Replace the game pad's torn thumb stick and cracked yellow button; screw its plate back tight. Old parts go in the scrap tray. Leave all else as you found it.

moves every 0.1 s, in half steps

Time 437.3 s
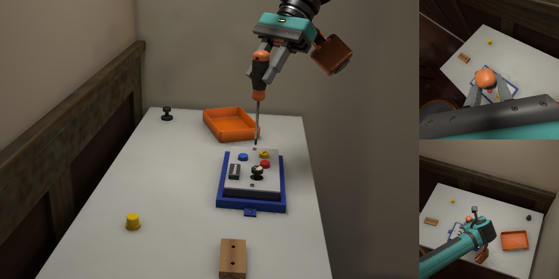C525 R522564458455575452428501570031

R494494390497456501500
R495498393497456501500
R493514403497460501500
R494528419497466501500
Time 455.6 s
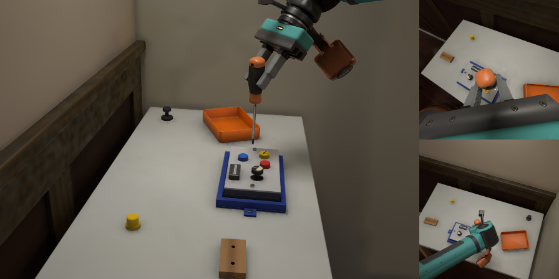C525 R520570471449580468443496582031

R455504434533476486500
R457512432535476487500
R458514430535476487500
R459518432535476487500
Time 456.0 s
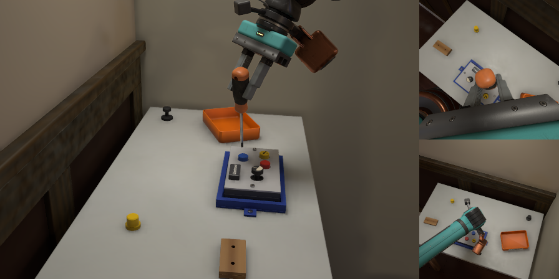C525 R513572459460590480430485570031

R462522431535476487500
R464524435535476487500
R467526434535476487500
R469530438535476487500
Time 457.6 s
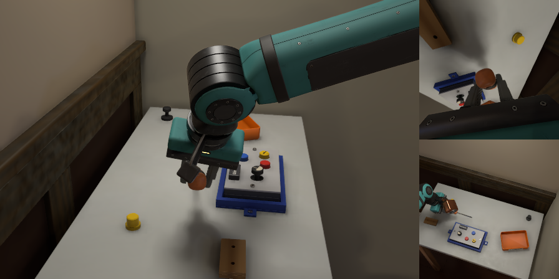C525 R495599421485587548401484499031

R493546471535476487500
R493550474533474486500
R494552477533476486500
R495554482529478489500
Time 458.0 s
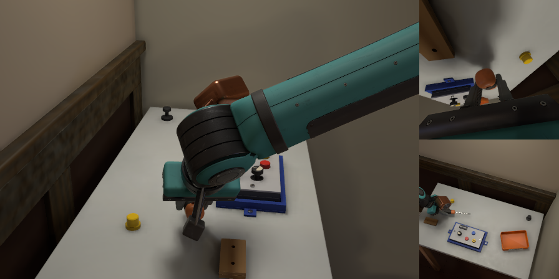C525 R493608417484576563402495482031

R497554486526484491500
R499542494
R501526498507496497500
R502510501
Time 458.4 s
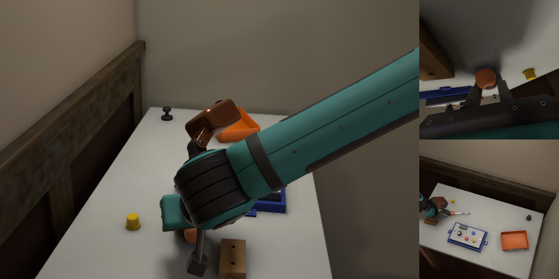C525 R492616415483571568403500476031

R503504502500500500513
hold
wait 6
R503496502
hold
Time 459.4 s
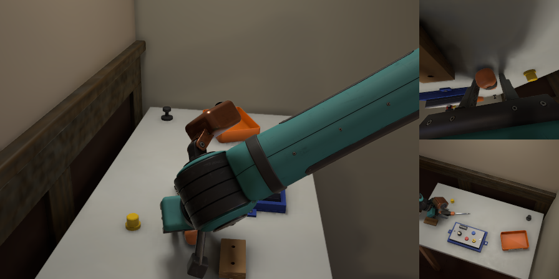C525 R493616416483571569403500476044

hold
R503486502
R502470501
R502442501
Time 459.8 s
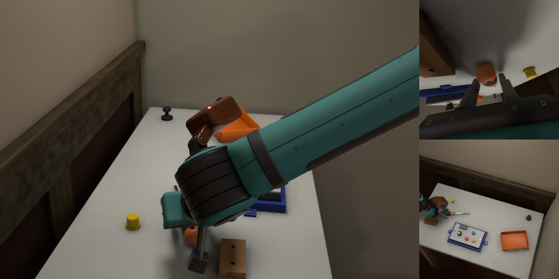C525 R493614416483571569403500476044

R504424505
R513420523492506502500
R529432546483516503500
R540458570473524504500
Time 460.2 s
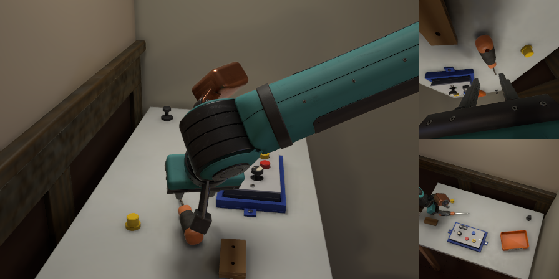C525 R495601421486575565402498481044

R548480583471530504474
R551494590468530505500
R551500590468532505500
R551500590465532505500
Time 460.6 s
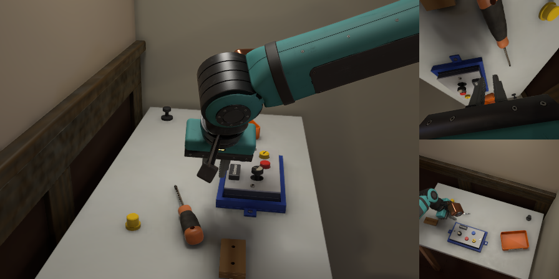C525 R504600436494586551400493500018

R551500590466532504500
R552498588466532504500
R550498587468532505500
R550498587468532505500
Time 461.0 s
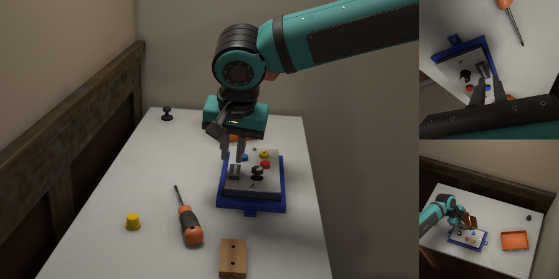C525 R512601451500595532403492522018

R547500587468530505500
R547500587468530505500
R548502586468530505500
R546504582469530503500
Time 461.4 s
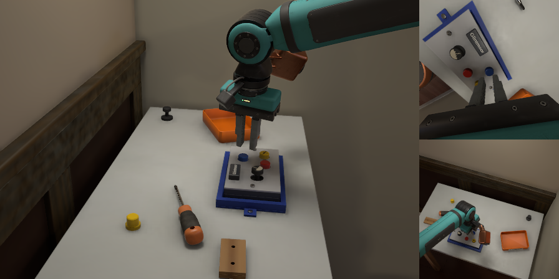C525 R520601467500599512409495541018

R541510576472528503500
R529518553479520503500
R518524531489516502500
R508518510497528501500
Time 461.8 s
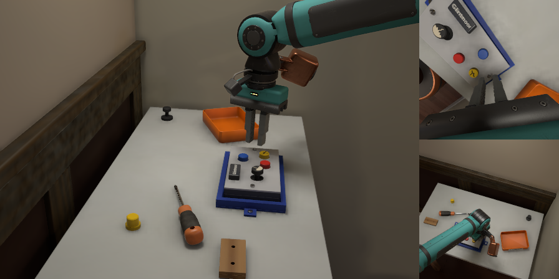C525 R525605476499600500415500552018

R502508501500552500500
R501502498500588500500
R501502498500610500500
R501502498500608500500
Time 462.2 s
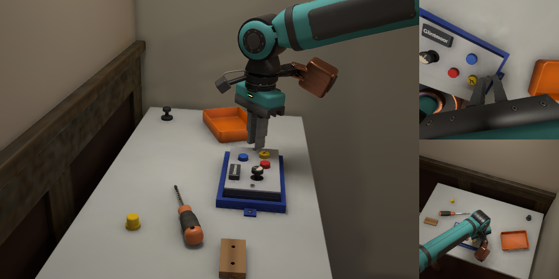C525 R525606476499600500453500588018

R501500498500588500500
R501498498500552500500
R501498498498524499500
R501498498
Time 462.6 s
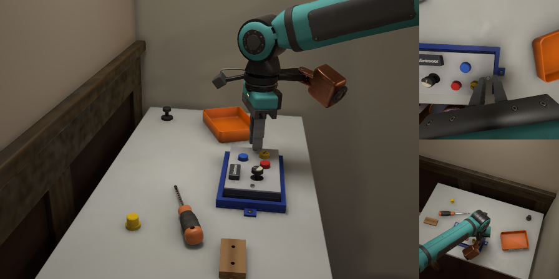C525 R525606476500600500483500599018

hold
hold
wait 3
R501498496
hold
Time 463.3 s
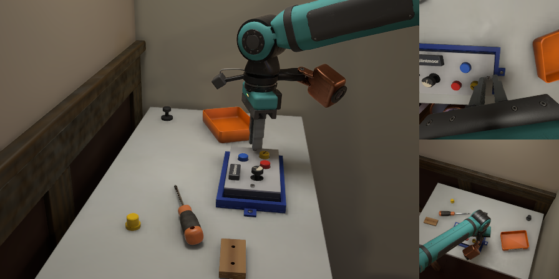C525 R525606476500600500482500598018

hold
hold
hold
R501498498502508501500
R501500498502516501500
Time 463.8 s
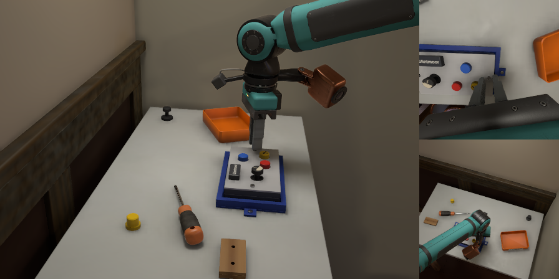C525 R525607476500600500485500599018

R501504498500528500500
R499506497500534500500
R499508497500532500500
R501504498500526500500
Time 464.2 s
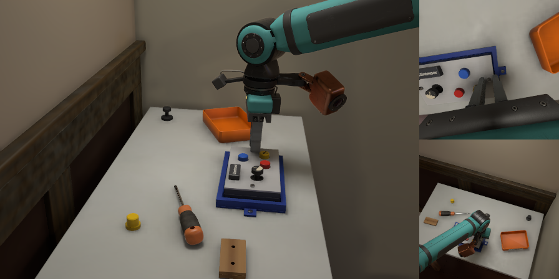C525 R525608475500600500504500600018

R501502498500516500500
hold
hold
hold
R501496498500500500483
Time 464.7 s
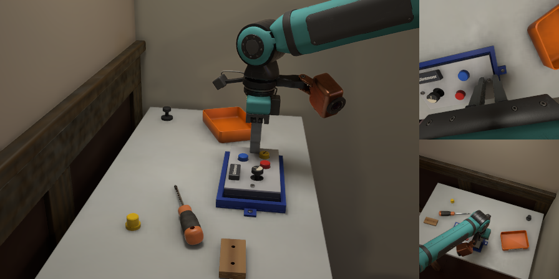C525 R525608475500600500509500600018

hold
hold
hold
R501498498500488500500
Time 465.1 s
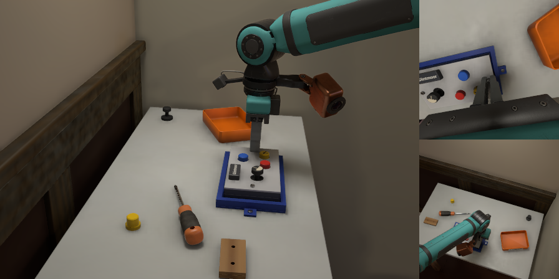C525 R525608475500600500509500600007

R501498498500466500500
R501498498500432500500
R501498498500400500500
R501498498500378500500
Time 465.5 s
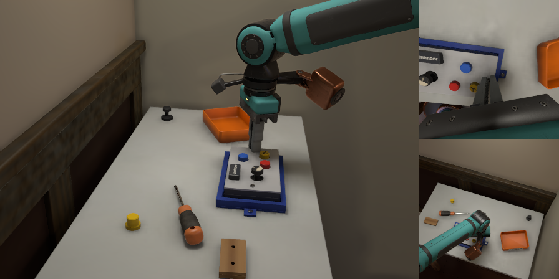C525 R525608475500600500465500594007

R501498498500370500500
R501498498500368500500
R501498498500366500500
R501498498500366500500
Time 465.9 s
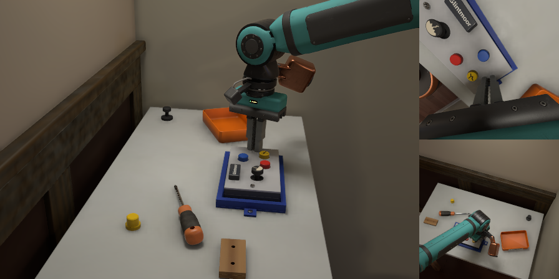C525 R525608475500600500408500539007

R501498498500366500500
R501498498500366500500
R501498498500366500500
R501498498499366502500
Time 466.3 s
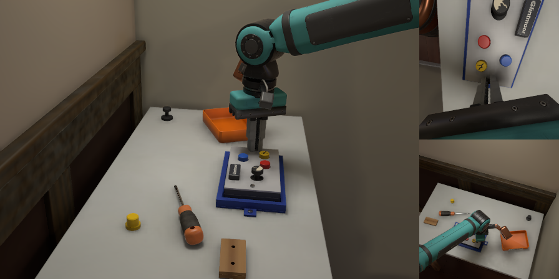C525 R525608475501600500409500459007

R503498499499366502500
R503498499499366502500
R503498499500366500500
R501498498500366500500
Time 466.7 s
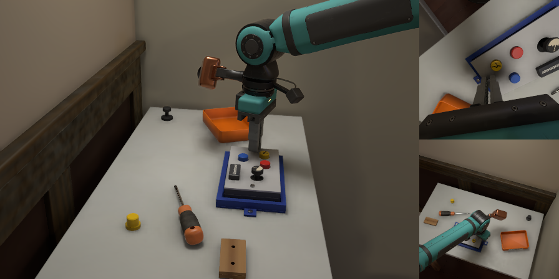C525 R525608475500600500468500405007

R501498498500366500500
R501498498500366500500
R503498499500366500500
R503498499498366499500
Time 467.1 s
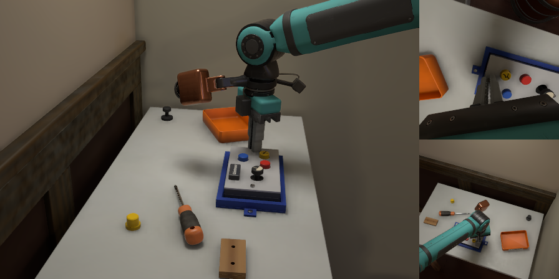C525 R525608475500600501548500412007

R503498499498366499500
R503498499498366499500
R501498498498366499500
R501498498498366499500
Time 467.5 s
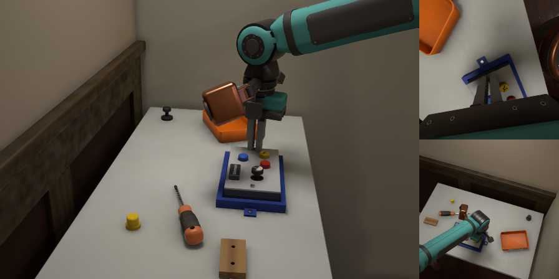C525 R525608475500600500597500476007

R501498498500366500500
R503498499500380500500
R503498499501402498500
R503498499501434498500
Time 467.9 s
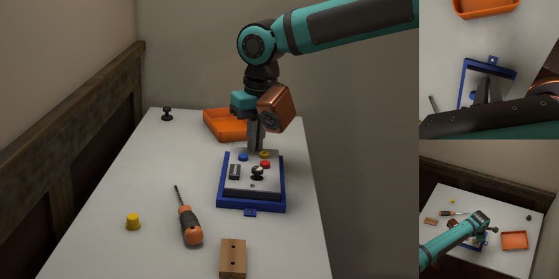C525 R525608475499600500590500544007

R501498498501464498500
hold
hold
hold
R503498499500500500511
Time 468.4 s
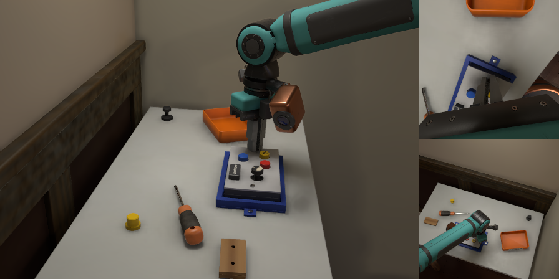C525 R525608475500600500585500553007

hold
hold
R501498498
R501496498500504500500
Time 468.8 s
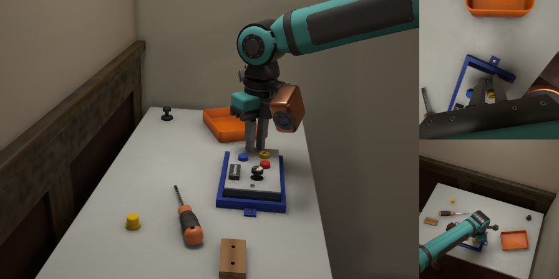C525 R525608475500600500585500553018

R501496498500524500500
R501496498500550500500
R501498498500584500500
R501498498500610500500
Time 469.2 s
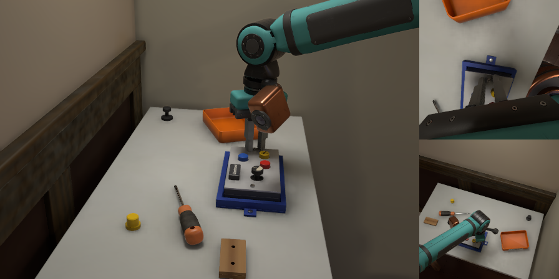C525 R525608475500600500598500522018

R501498498500628500500
R501498498500634500500
R501498498500634500500
R501498498502634501500
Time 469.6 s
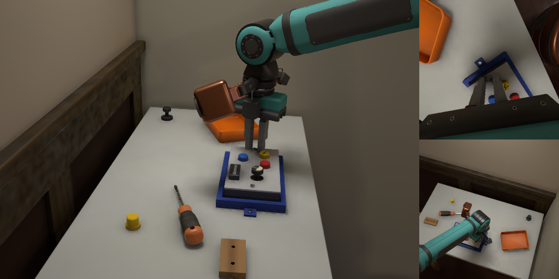C525 R525608475501600500583499444018

R501498498502634501500
R501496498502634501500
R501496498502634501500
R501496498502634501500
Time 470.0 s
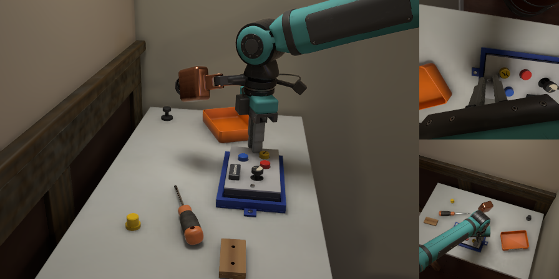C525 R525608475500600500515500401018

R501498498502634501500
R501498498500634500500
R501498498500634500500
R501498498500634500500
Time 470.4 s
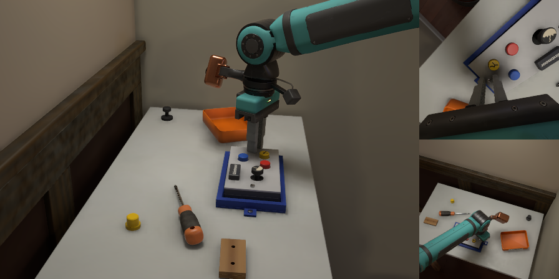C525 R525608475500600499438499422018

R501498498503634499500
R503498499501634498500
R501496498501634498500
R501496498500634500500
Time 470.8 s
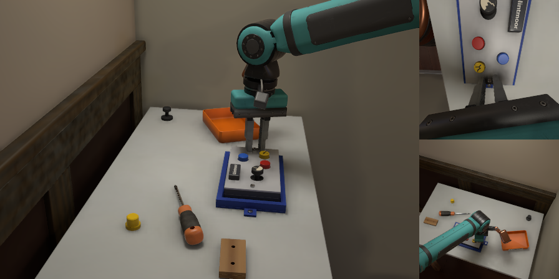C525 R525608475500600500400500493018

R501496498500634500500
R501498498500634500500
R501498498499634497500
R501498498499634497500
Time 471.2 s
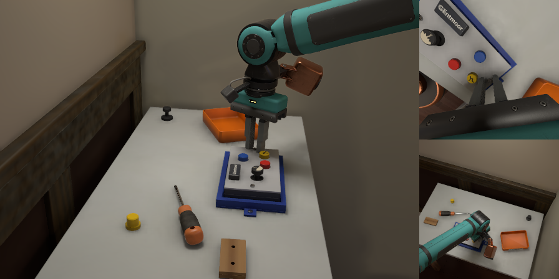C525 R525608475500600500427500568018

R501498498498634499500
R500498500500630500500
R500498500500610500500
R501498498500584500500
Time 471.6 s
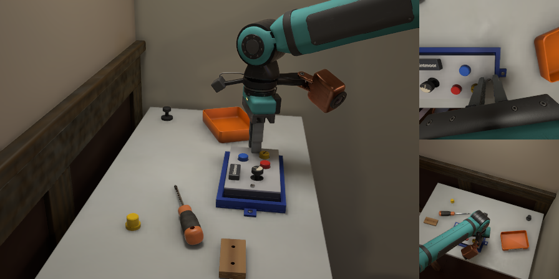C525 R525608475500600500493500600018

R501498498500550500500
hold
hold
hold
R503496499500498500483
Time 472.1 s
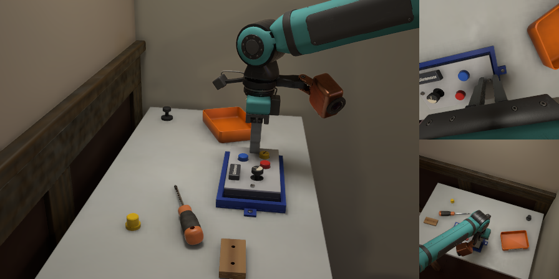C525 R525608475500600500509500600018

hold
R501496498500500500500
R501498498
R501498498500496500500
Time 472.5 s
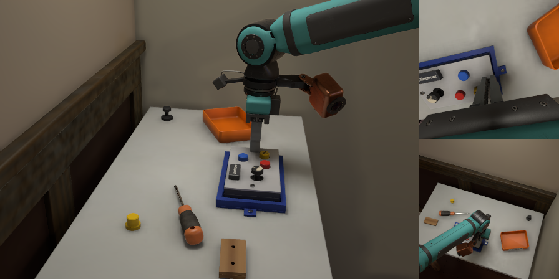C525 R525608475500600500509500600007

R501498498500478500500
R501498498500452500500
R501498498500416500500
R501498498500388500500
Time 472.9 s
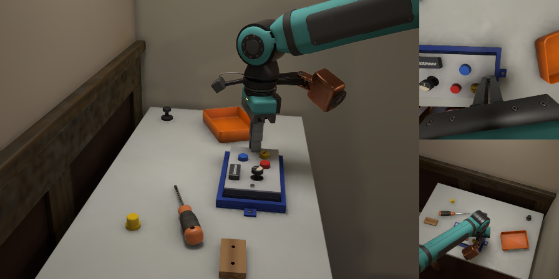C525 R525608476500600500475500597007

R501498498500372500500
R501498498500368500500
R501498498500366500500
R501498498500366500500
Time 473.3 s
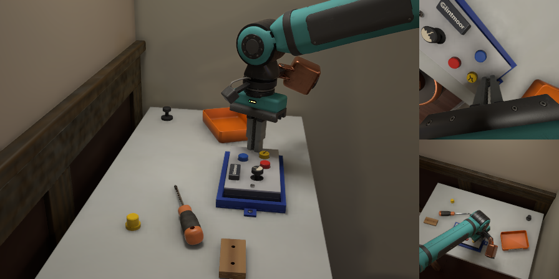C525 R525608476500600500412500548007

R501498498500366500500
R501498498500366500500
R502498497500366500500
R502498497500366500500
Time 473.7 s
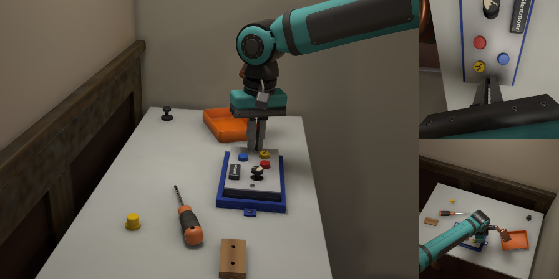C525 R525608476500600500405500469007

R502498497500366500500
R501498498500366500500
R503498499500366500500
R503498499500366500500
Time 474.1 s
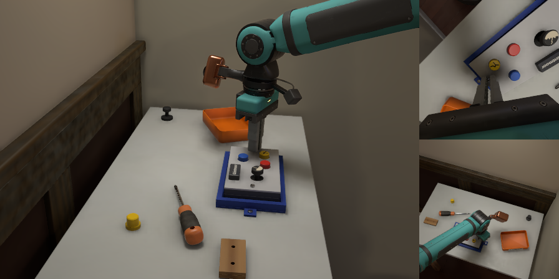C525 R525608475500600500459500409007

R503498499500366500500
R501498498500366500500
R501498498500366500500
R501498498500366500500
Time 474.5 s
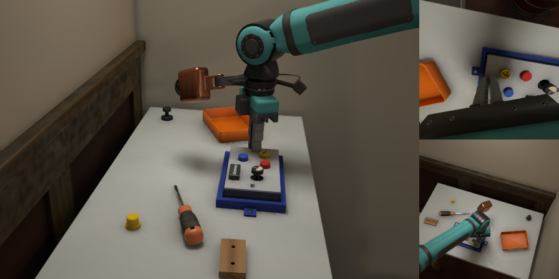C525 R525608475500600500539500408007

R503498499500366500500
R503498499500366500500
R503498499500366500500
R503498499500366500500
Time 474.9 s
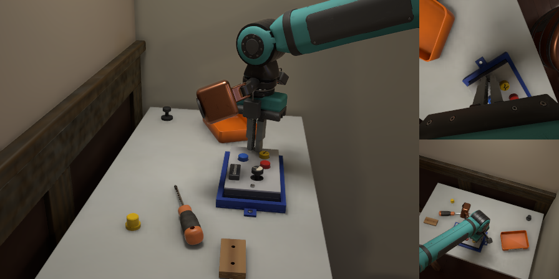C525 R525608475500600500594500466007

R503498499500366500500
R501498498500370500500
R501498498500390500500
R501498498500416500500
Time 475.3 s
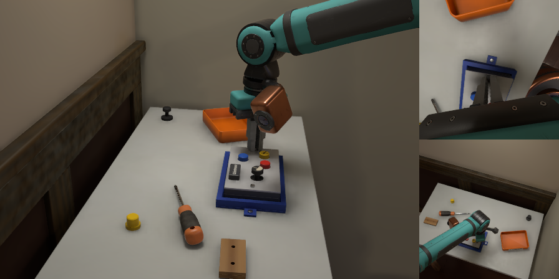C525 R525608475500600500592500539007

R503498499500450500500
hold
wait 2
R501498498500502500510
hold
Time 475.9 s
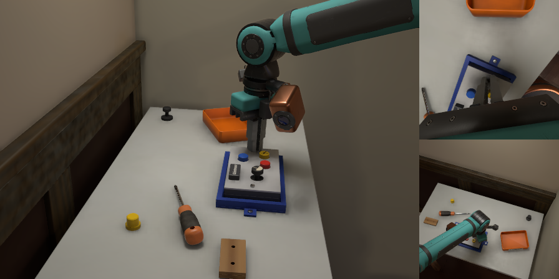C525 R525608475500600500585500553007

hold
hold
hold
hold
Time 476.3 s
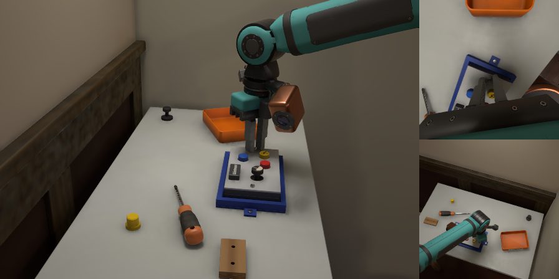C525 R525608475500600500585500553017

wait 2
R503496499500504500500
R503496499500522500500
R501496498500548500500
R501498498500584500500
